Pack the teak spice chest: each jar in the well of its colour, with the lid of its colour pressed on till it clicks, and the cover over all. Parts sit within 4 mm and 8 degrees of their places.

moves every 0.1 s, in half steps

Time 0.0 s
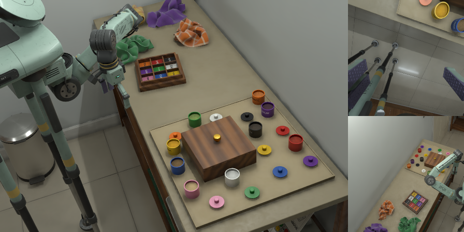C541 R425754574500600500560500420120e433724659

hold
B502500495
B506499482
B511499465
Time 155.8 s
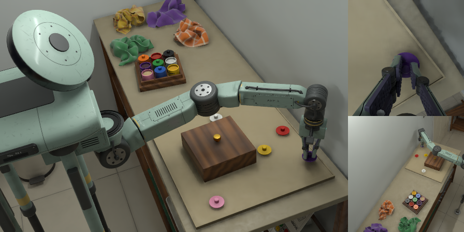C541 R589804540500600500594500465014e503753561

R446438550
R429454564
R422474571
R420484572e430480586
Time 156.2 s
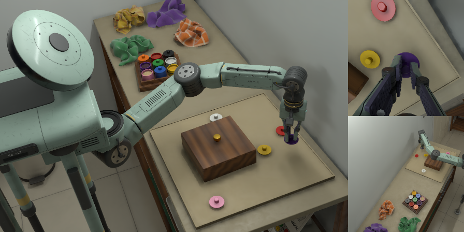C541 R574795554501600500594499465014e490745580

R420488572e425478577
R417490576
R418492574
R418492574
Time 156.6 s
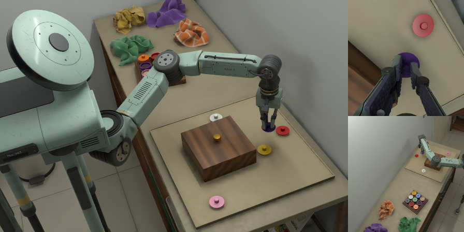C541 R556793570501600500594499465014e473742597

R420490572e417490552
R417490576e414486545
R420490572
R418492572
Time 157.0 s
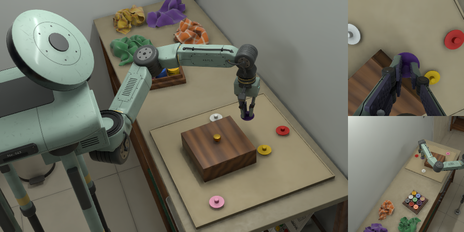C541 R538791586500600500594500465014e454740607

R418492574
R417490576e411498525
R420490572e416496517
R418490574e415498513
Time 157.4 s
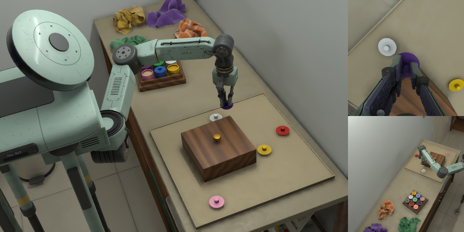C541 R520788602500600500594500465014e434740613

R420492572e420504510
R420492574e420504506
R420492572e421506502
R420490574e426502496
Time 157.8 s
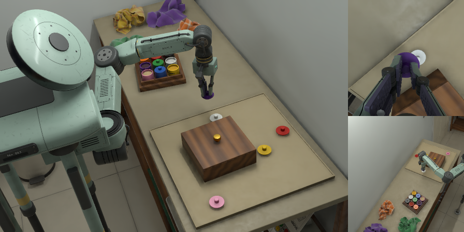C541 R503787618500600500594500465014e416741614

R420490574
R420490571
R420490571
R420490572e447504490
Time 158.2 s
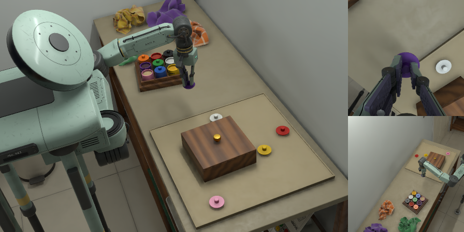C541 R487784632500600500594500465014e401743613

R422492571e450498486
R420492572e454500487
R420490572e459504488
R420490572e464500486
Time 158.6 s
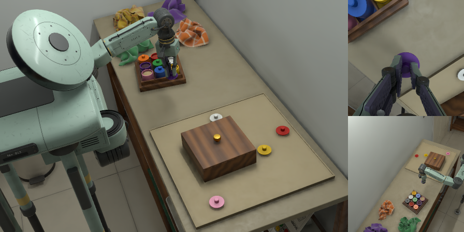C541 R467782650500600499594500465014e391744610

R420494572e469480481
R420498571e474480484
R422508569e477498490
R432528562e480516497
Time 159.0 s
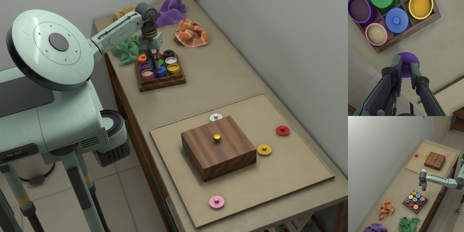C541 R450783665500600499594500465014e385742607

R453540543e486522500
R479540521e490520500
R497526504
hold
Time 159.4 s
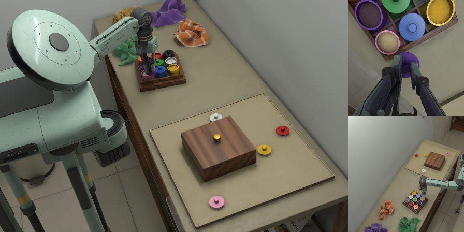C541 R446790669500600500594500465014e382746607

R500502500
hold
hold
B500503500
B500509500
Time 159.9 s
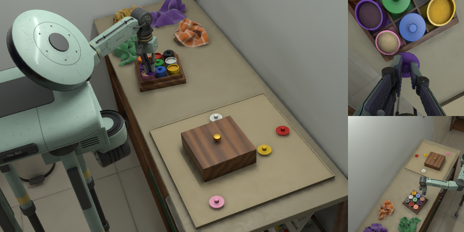C541 R445790670500600500594500465014e382746608

B500517500
B500525500
B500532499
B500535499
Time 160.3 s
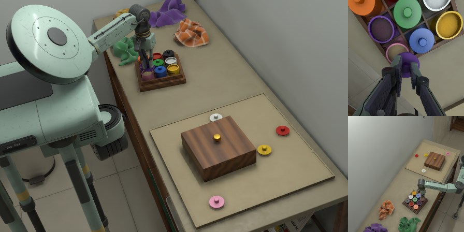C541 R442790679500600500594500465014e379746617

B500535500
B500532500
B499529499
B499522499
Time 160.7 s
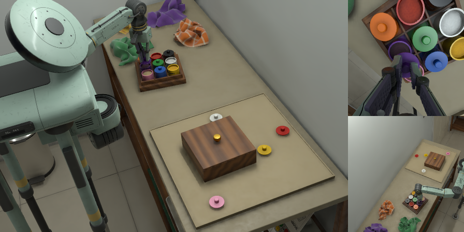C541 R438790693500600500594500465014e375746631

B500513500
hold
hold
hold
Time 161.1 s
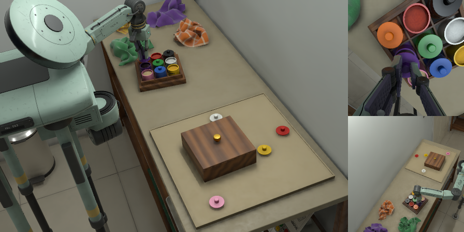C541 R437790696500600500594500465014e374746634

hold
hold
hold
hold
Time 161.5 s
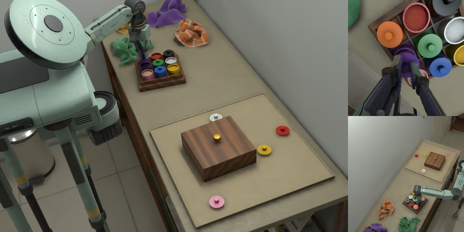C541 R437790696500600500594500465014e374746634

R498514500
R498530500
R498534500
R500530500
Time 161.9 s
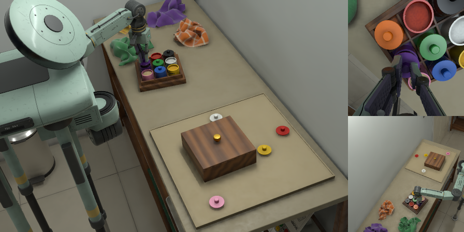C541 R437795696500600500594500465014e373749634

R500524500
R500520500
R500520500
R500524500
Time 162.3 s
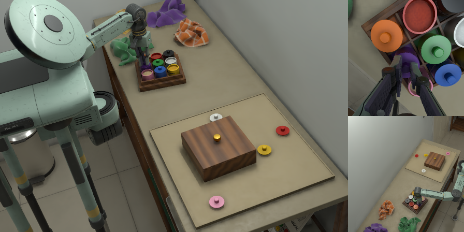C541 R437799696500600500594500465014e372751635

R500528500
hold
R500514500e500498500
R500502500e504490501
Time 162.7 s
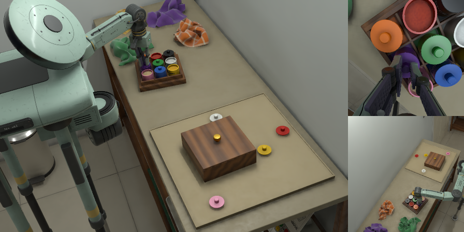C541 R437799696500600500594500465014e372751634

R500498500
hold
hold
hold
hold
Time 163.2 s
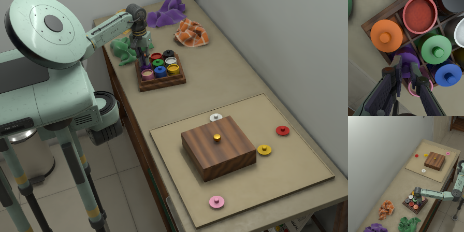C541 R437799696500600500594500465014e372750634

hold
hold
hold
R500498500500500500517
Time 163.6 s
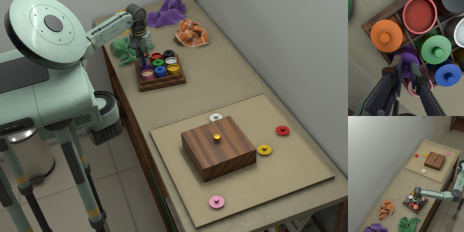C541 R437799696500600500594500465014e372750634

hold
hold
hold
hold
